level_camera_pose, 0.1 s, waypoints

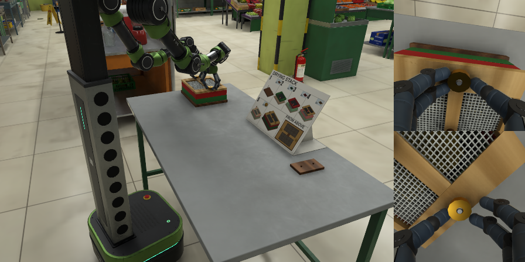R 71 634 1785, 0 100 0, 95 0 -32, 31, tips 0 -20 145, 12 35 148, -12 20 146. L -7 633 2007, 0 100 -1, 91 0 40, 25, tips 0 22 145, 12 -20 146, -12 -19 146. Base. Camera 746, -1 46 89, 100 1 0
R518658696500600500595500468031t500500500i500500500m500500500 L498658752500600499591500540025t500500500i500500500m500500500 B500500500

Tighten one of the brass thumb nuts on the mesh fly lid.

R518658698500600501586500449004t500512495i500476494m500491497 L498659752500600500598500520004t500486496i500510497m500509497
